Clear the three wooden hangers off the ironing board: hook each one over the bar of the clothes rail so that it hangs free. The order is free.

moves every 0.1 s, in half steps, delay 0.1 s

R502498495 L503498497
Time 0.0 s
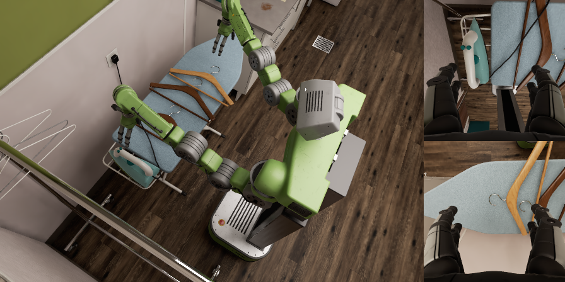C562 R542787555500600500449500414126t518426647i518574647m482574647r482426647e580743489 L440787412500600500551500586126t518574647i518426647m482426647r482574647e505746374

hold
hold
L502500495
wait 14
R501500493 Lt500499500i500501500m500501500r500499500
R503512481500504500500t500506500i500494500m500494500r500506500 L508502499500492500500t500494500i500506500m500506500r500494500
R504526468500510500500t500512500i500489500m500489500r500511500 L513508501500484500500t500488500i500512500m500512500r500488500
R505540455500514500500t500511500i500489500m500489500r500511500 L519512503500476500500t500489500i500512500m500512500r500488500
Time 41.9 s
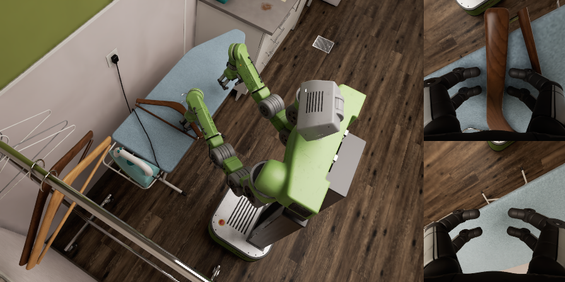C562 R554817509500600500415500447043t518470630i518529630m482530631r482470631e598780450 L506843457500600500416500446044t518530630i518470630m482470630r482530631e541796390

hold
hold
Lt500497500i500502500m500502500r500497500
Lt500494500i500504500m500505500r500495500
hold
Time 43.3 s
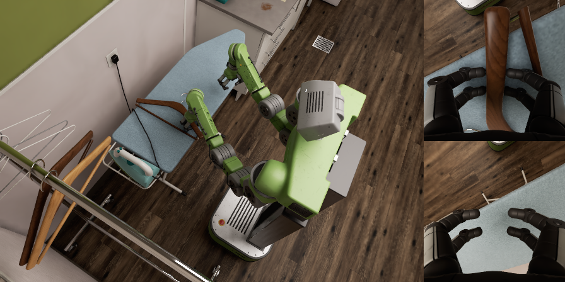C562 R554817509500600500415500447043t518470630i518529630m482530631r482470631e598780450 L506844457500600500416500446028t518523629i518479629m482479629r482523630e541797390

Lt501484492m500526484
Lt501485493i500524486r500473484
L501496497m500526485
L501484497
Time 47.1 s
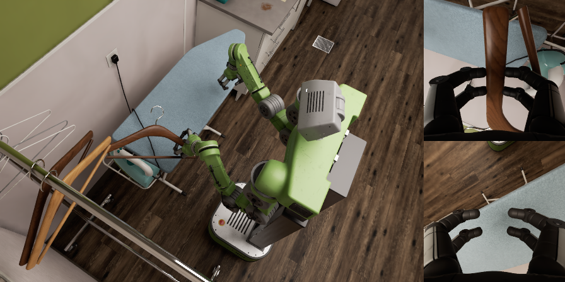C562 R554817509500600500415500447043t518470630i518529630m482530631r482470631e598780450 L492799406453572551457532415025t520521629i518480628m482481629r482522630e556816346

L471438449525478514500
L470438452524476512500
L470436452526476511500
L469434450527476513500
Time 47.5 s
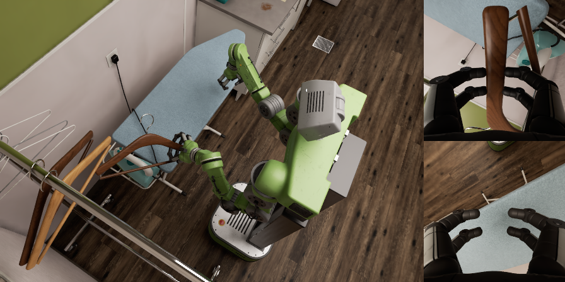C562 R554817509500600500415500447043t518470630i518529630m482530631r482470631e598780450 L484785395438557554469545417025t520521629i518480628m482481629r482522630e554818344

L467436451525476514500
L468434453525476514500
L468432453525476514500
L466432453525478514500
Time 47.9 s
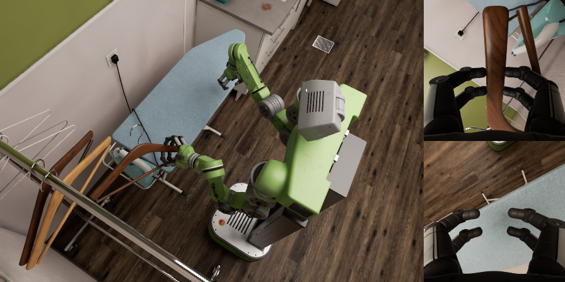C562 R554817509500600500415500447043t518470630i518529630m482530631r482470631e598780450 L476770385424540552479560423025t520521629i518480628m482481629r482522630e548817343

L467432455525478514500
L467432455524476512500
L467432455524476512500
L467432455525476514500
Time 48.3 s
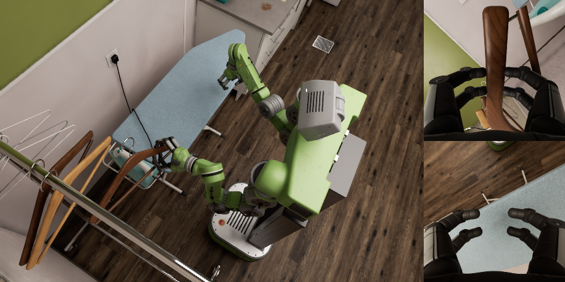C562 R554817509500600500415500447043t518470630i518529630m482530631r482470631e598780450 L468755375413524544486572432025t520521629i518480629m482481629r482522630e539815343

L467432455525476514500
L469434456524478512500
L472442462522480511500t498485491i501523488m501525484r501473482
L476448467519482510500
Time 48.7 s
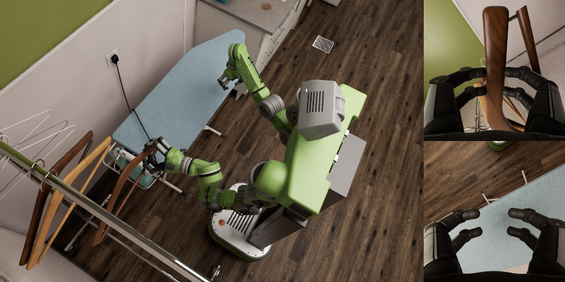C562 R554817509500600500415500447043t518470630i518529630m482530631r482470631e598780450 L460740365405509531490583446025t520521629i518480629m482481629r482522630e530810343

L481458473515484509500
L487466479511488506500
L495480487506494504500
hold
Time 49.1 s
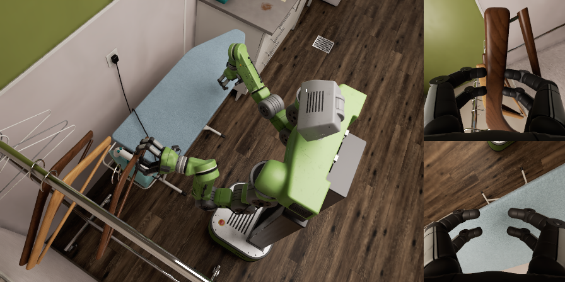C562 R554817509500600500415500447043t518470630i518529630m482530631r482470631e598780450 L455730358402500521491589455025t517522629i518481629m482480629r482521629e524807344

hold
hold
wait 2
L503500501
hold
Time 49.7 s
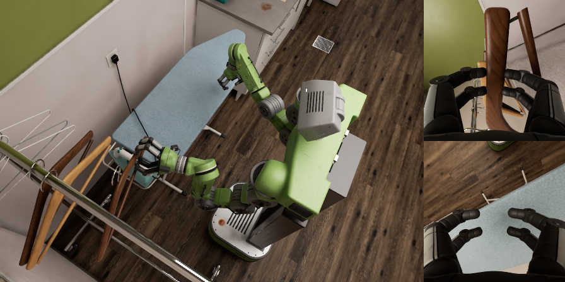C562 R554817509500600500415500447043t518470630i518529630m482530631r482470631e598780450 L455730358402499520490589456025t517522629i518481629m482480629r482521629e524807344

L504498500498500501500
L504498498
hold
hold
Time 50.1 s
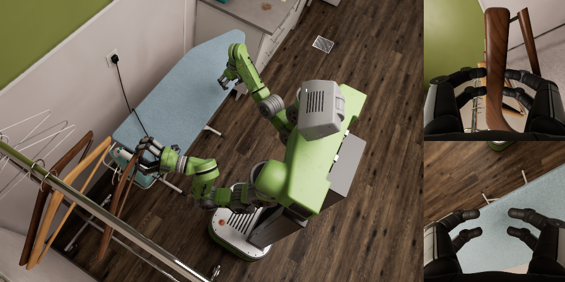C562 R554817509500600500415500447043t518470630i518529630m482530631r482470631e598780450 L455730358402499520490589456025t517522629i518481629m482480629r482521629e524807344

L496478491497500499500
L492454481
L488438477499502498500
L486432471
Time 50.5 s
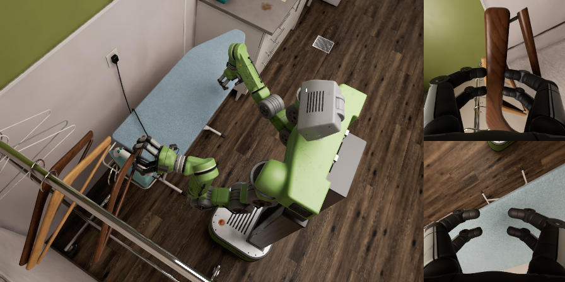C562 R554817509500600500415500447043t518470630i518529630m482530631r482470631e598780450 L454725357402500520491589455025t517522629i518481629m482480629r482521629e519802343

L485428469
L486428471497500499500
L485436469497502499500
L485448467499502498500i500522489
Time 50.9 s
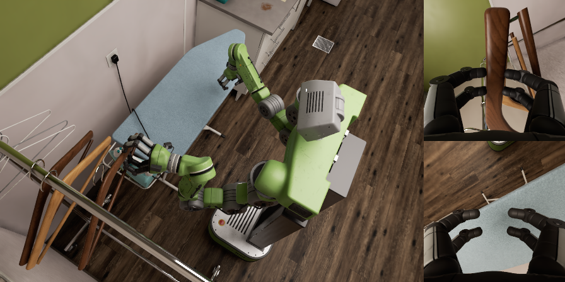C562 R554817509500600500415500447043t518470630i518529630m482530631r482470631e598780450 L449708350402502521492589455025t517522629i518481629m482480629r482521629e507786337

L484470466
R502498499 L484488466
L485502469
L489510474
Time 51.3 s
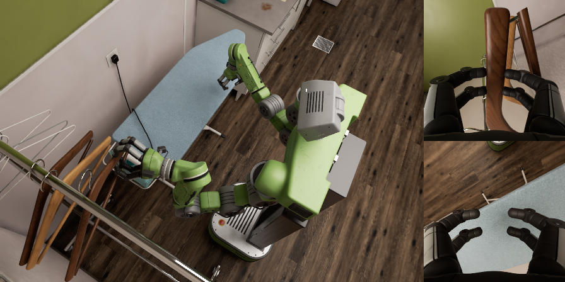C562 R554817509500600500415500447043t518470630i518529630m482530631r482470631e598780450 L445703342402503522492589455025t517522629i518481629m482480629r482521629e503778329

L494514479
L493516483
L494516485
L497520486
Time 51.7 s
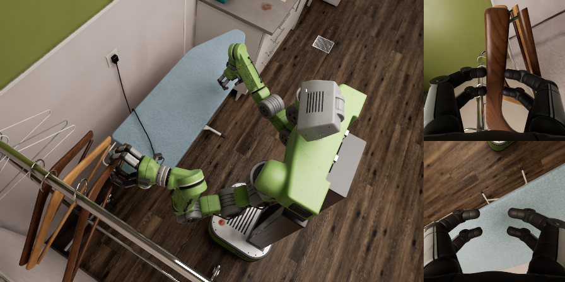C562 R554817509500600500415500447043t518470630i518529630m482530631r482470631e598780450 L443707338402502522492589455025t517522629i518481629m482480629r482521629e504782324

L497522488
L499522492e506526498
L500522496
L501518497
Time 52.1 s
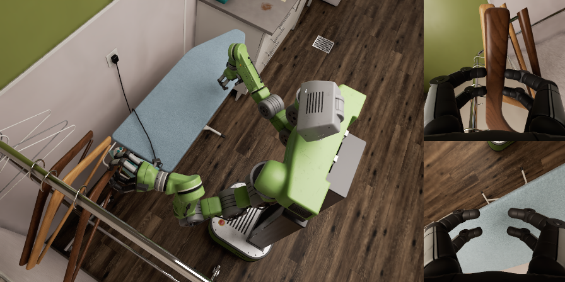C562 R554817509500600500415500447043t518470630i518529630m482530631r482470631e598780450 L441712336402502522492589455025t517522629i518481629m482480629r482521629e506787323

L502510499
hold
hold
L504500500t501487492i500517492m500520489r500479488
L506500500t501496498i500507498m500508497r500492497
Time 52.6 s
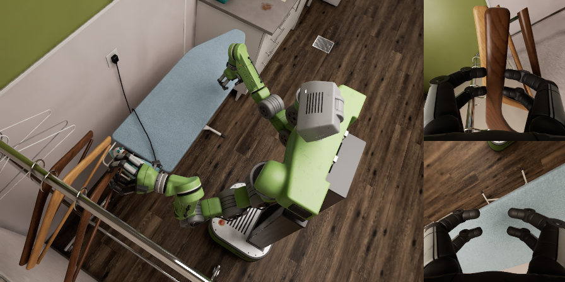C562 R554817508500600500415500447043t518470630i518529630m482530631r482470631e598780450 L441714336402502522492589455025t517522629i518481629m482480629r482521629e507789323

Lt500501500i500500501m500500501r500500501e486504502
L509498501i500499500m500499500r500501500
L523498499t499502500i500498499m500499499r500501499
L543500495t500503500i500498499m500498499r500502499
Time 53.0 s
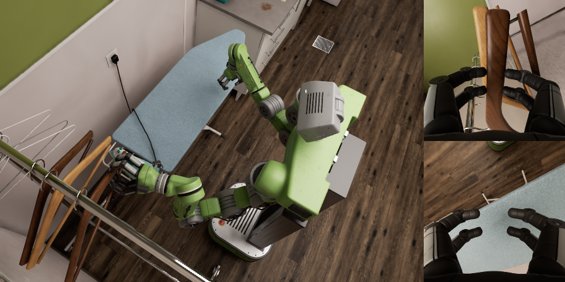C562 R554817509500600500415500447043t518470630i518529630m482530631r482470631e598780450 L442714336402502522492589455028t517523630i518480630m482479630r482523630e506790322

L559504497t500506500i500492500m500492500r500506500e507506491
L568510507t501505501i500492501m500492501r500506501
L569518522r500505501
L566526536i500496501m500497501r500503501
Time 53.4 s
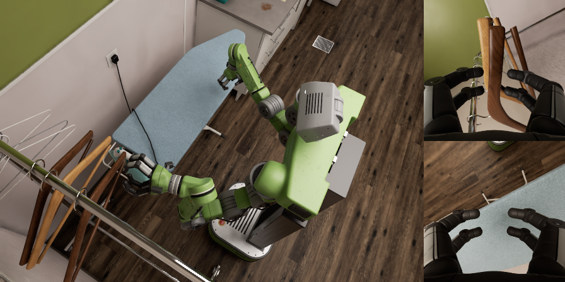C562 R554817509500600500415500447043t518470630i518529630m482530631r482470631e598781450 L453716336402502522492589455039t517528630i518474630m482474630r482527630e508791320

L557528539t501501500
L549524536
L539520527m500499500
L529514518
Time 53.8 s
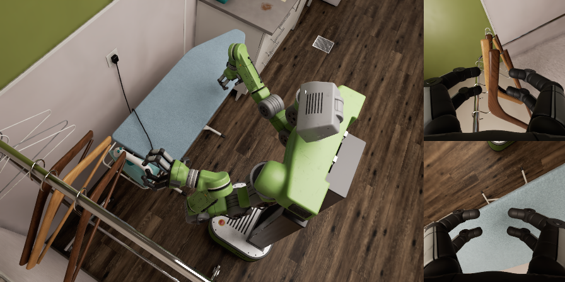C562 R554817509500600500415500447043t518470630i518529630m482530631r482470631e597781450 L466722344402502522492589455044t518530630i518470631m482471631r482529631e514796328

L516508508
hold
hold
hold
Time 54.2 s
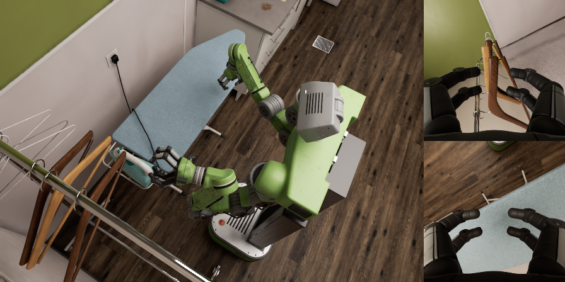C562 R554817509500600500415500447043t518470630i518529630m482530631r482470631e597781450 L470724347402502522492589455044t518530630i518470631m482470631r482529631e516798332

L492500512507498497500
L483502526515494494500
L476504536520492490500
L470504542523490488500
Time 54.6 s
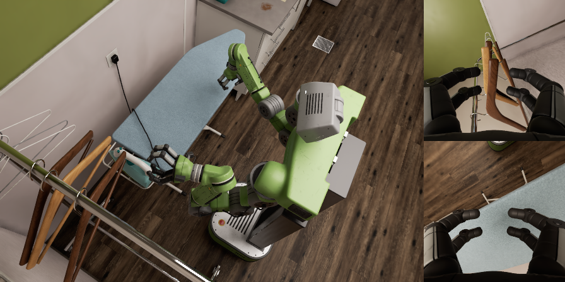C562 R554817509500600501415500447043t518470630i518529630m482530631r482470631e597781450 L467724349402504520495591460044t518530630i518470631m482470631r482529631e516798337

L465504547527488487500
L461506553529488486500
L460504555529488486500
L459506553531488485500
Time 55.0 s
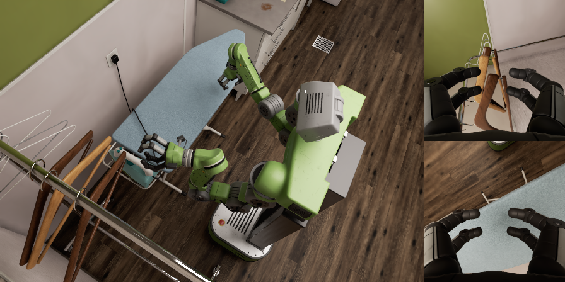C562 R554817509500600500415500447043t518470630i518529630m482530631r482470631e597781450 L459726360401511513508597479044t518530630i518470631m482470631r482529631e517796352

L456506546530488488500
L452504535524490490500
L448502510515496494500
L448500489507498497500
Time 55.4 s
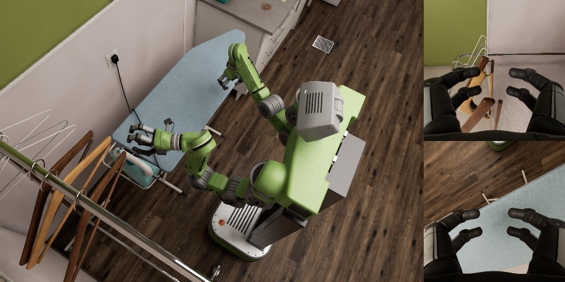C562 R554817509500600500415500447043t518470630i518529630m482530631r482470631e598781450 L449728370402518508518598501044t518530630i518470631m482470631r482529631e515793363

L456500481502500499500
L466500486
L476498495
L484498502
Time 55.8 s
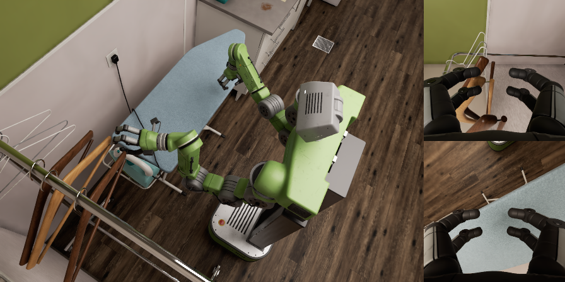C562 R554817509500600500415500447043t518470630i518529630m482530631r482470631e598781450 L438728368402520508520598504044t518530630i518470631m482470631r482529631e510791359

L487498505
L487498505
L486498503
L487500501
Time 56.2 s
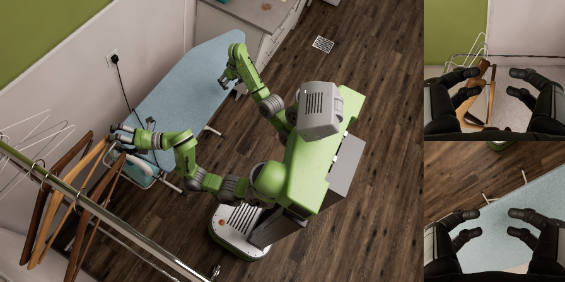C562 R554817509500600500415500447043t518470630i518529630m482530631r482470631e598781450 L435728369402520508520598503044t518530630i518470631m482470631r482529631e509791359

L490500502
L490498502
hold
hold
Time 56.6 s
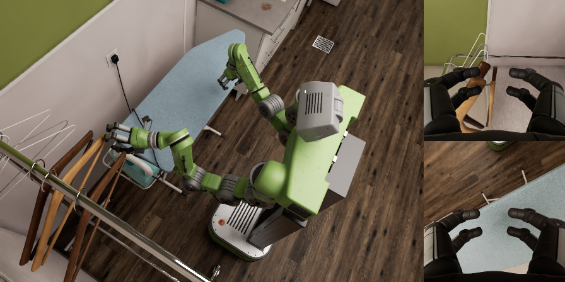C562 R554817509500600500415500447043t518470630i518529630m482530631r482470631e598781450 L431728370402520508520598504044t518530630i518470631m482470631r482529631e508791359

hold
hold
hold
hold
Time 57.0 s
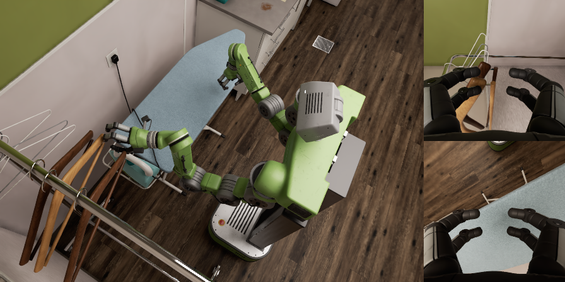C562 R554817509500600500415500447043t518470630i518529630m482530631r482470631e598781450 L431728370402520508520598504044t518530630i518470631m482470631r482529631e508791359

hold
L516498507
L531498518
L544496529
L550496538
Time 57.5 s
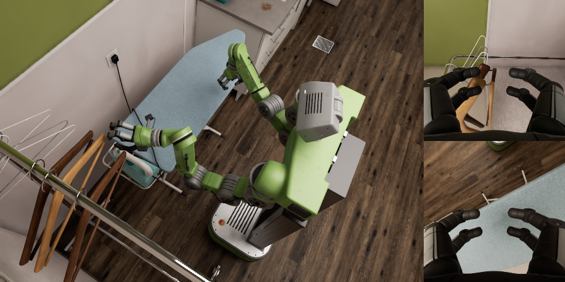C562 R554817509500600500415500447043t518470630i518529630m482530631r482470631e598781450 L435728373402519508520598504044t518530630i518470631m482470631r482529631e509791361

L557498544
L560502547
L558504541
L553504535
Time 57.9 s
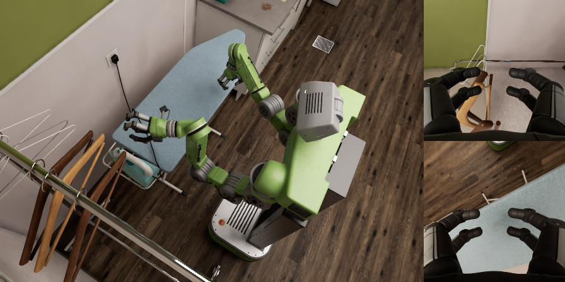C562 R554817509500600500415500447043t518470630i518529630m482530631r482470631e598781450 L447728383402519508520598503044t518530630i518470631m482470631r482529631e517792370

L543504526
L534504519
L519502510
hold
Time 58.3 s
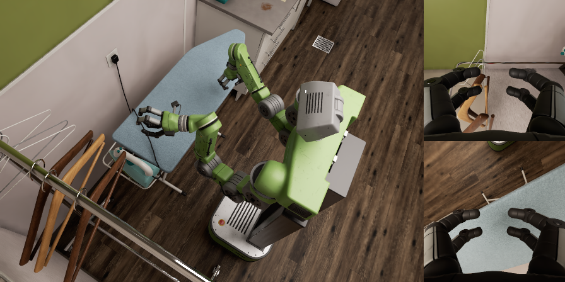C562 R554817509500600500415500447043t518470630i518529630m482530631r482470631e598781450 L456729389402519508520598503044t518530630i518470631m482470631r482529631e524793377

hold
hold
hold
hold
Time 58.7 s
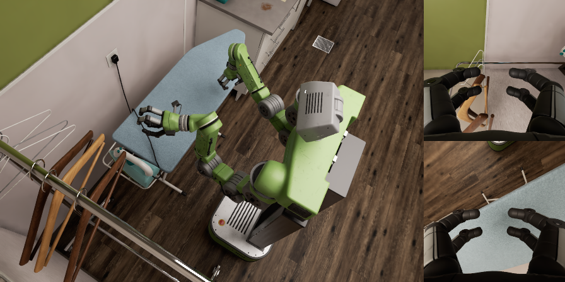C562 R554817509500600500415500447043t518470630i518529630m482530631r482470631e598781450 L456729389402520508520598503044t518530630i518470631m482470631r482529631e525793377

hold
hold
hold
hold
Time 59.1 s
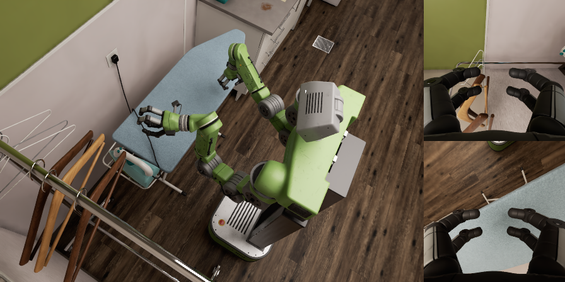C562 R554817509500600500415500447043t518470630i518529630m482530631r482470631e598781450 L456729389402520508520598503044t518530630i518470631m482470631r482529631e525793377

hold
hold
hold
hold
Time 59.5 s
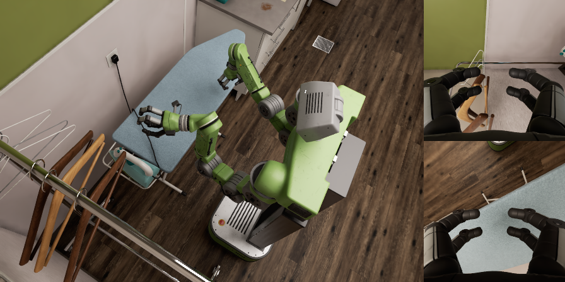C562 R554817509500600500415500447043t518470630i518529630m482530631r482470631e598781450 L456729389402520508520598503044t518530630i518470631m482470631r482529631e525793377

done
